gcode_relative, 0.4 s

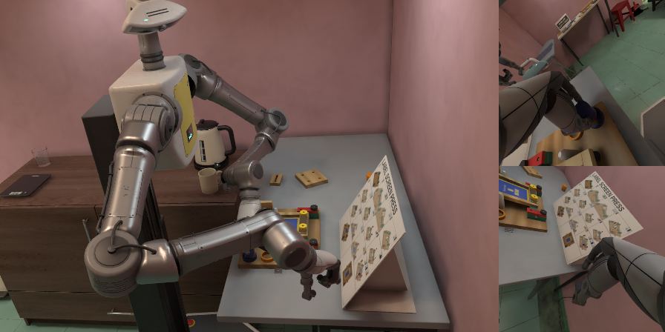R 465 -442 151, 0 0 -100, 74 67 0, 17, tips 16 27 122, 17 75 123, 7 47 80, -11 43 71. L 272 -140 69, 3 -5 -100, 11 99 -4, 18, tips 15 -26 134, 17 -73 136, 7 -48 68, -11 -47 60. Base. Camera 399 -1259 922, -7 89 -45, 99 3 -11

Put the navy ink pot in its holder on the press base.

T2 G91 G1 X-0.6 Y2.8 Z-5.5 A3.1 B2.0 C0.1 S3.0
